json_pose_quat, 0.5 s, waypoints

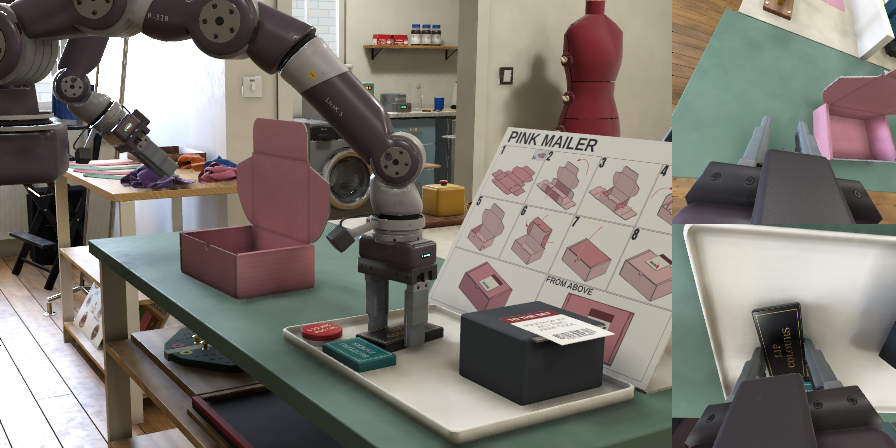R 486 -496 20, 0 0 -100, 29 -96 0, 54. L 361 159 168, 72 -7 -69, 5 -99 15, 36. Base. Camera -55 -1428 357, 43 88 -18, 90 -44 0
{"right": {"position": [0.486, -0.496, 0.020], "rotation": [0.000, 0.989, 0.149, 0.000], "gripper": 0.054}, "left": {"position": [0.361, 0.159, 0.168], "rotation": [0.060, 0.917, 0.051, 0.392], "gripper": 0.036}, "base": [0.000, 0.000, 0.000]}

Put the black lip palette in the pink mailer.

{"right": {"position": [0.474, -0.453, 0.096], "rotation": [0.002, 0.992, 0.129, 0.000], "gripper": 0.045}}
